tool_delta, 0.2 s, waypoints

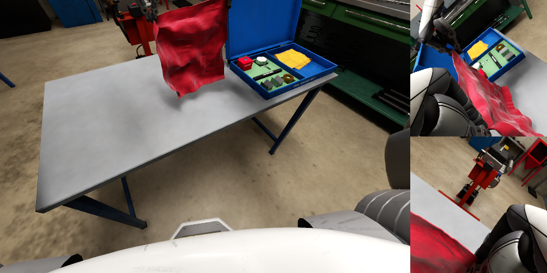R 71 146 638, 0 100 1, -49 -1 87, 0, tips 17 42 135, 19 55 136, 7 48 67, -11 47 60. L -147 146 515, -3 100 5, -87 0 -49, 0, tips 17 -44 135, 18 -58 136, 7 -48 68, -11 -46 60. Base. Head -8 54. Camera 1271, 0 81 59, 100 0 0

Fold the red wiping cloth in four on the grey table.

R500483530501501500500t505540480i507463479m500500500r500499500 L520499530500494500500t505461480i508538478m500500500r500500500 B500500500 E499499
